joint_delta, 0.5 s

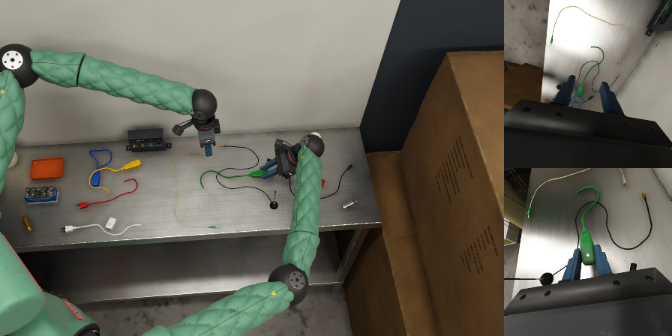R joints 69 27 -66 56 -66 100 80, 924 -158 55, -46 59 -66, 78 62 0, 24. L joints 117 22 -115 96 113 -73 -161, 793 -16 270, 1 -2 -100, 72 69 0, 46. Torso joints 737. Camera 71 -615 1624, 46 27 -85, 53 -85 2

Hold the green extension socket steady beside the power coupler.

R505471490399485518427515
